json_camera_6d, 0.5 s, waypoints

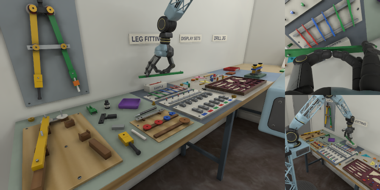R 122 -140 931, -5 91 40, -99 1 -15, 0, tips 0 -14 157, 30 98 176, 0 9 160, -30 96 176. Camera 297, -4 -95 -33
{"arm": {"position": [0.122, -0.140, 0.931], "rotation": [0.140, 0.407, -0.903, -0.989, 0.012, -0.148], "gripper": 0.000, "thumb": [0.000, -0.014, 0.157], "index": [0.030, 0.098, 0.176], "middle": [0.000, 0.009, 0.160], "ring": [-0.030, 0.096, 0.176]}}

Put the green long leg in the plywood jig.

{"arm": {"position": [0.008, -0.089, 0.792], "rotation": [-0.147, 0.406, -0.902, -0.989, -0.079, 0.126], "gripper": 0.000, "thumb": [0.000, -0.010, 0.155], "index": [0.030, 0.098, 0.176], "middle": [0.000, 0.001, 0.154], "ring": [-0.030, 0.095, 0.176]}}
